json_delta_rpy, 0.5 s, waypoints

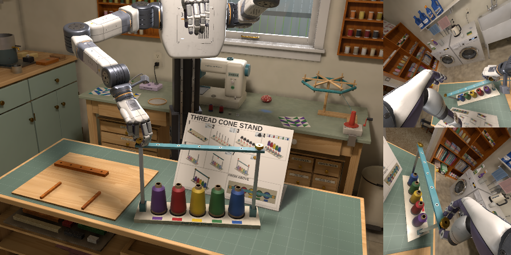R 655 -270 291, 0 0 -100, 85 53 0, 31, tips 15 24 124, 23 70 125, 6 70 125, -10 40 66, -22 39 59. L 558 -96 635, 0 0 -100, -100 0 0, 96, tips 15 12 123, 21 -106 124, 4 -106 125, -13 -107 122, -28 -104 102. Base. Camera 1805 -304 840, -90 16 -40, 17 99 2

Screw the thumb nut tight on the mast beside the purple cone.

{"right": {"position": {"x": 0.9, "y": -0.2, "z": -0.2}, "rotation": {"roll": 0.0, "pitch": 0.0, "yaw": 46.4}, "thumb": {"thumb_x": 0.1, "thumb_y": 0.1, "thumb_z": 0.0}, "middle": {"middle_x": 0.0, "middle_y": 0.7, "middle_z": 0.1}, "ring": {"ring_x": 0.0, "ring_y": 0.0, "ring_z": -0.2}, "little": {"little_x": 0.3, "little_y": 0.0, "little_z": -0.5}}, "left": {"position": {"x": -0.4, "y": -0.3, "z": 0.0}}, "base": {"forward": 0.0, "left": -0.1, "turn_left": 0.0}}
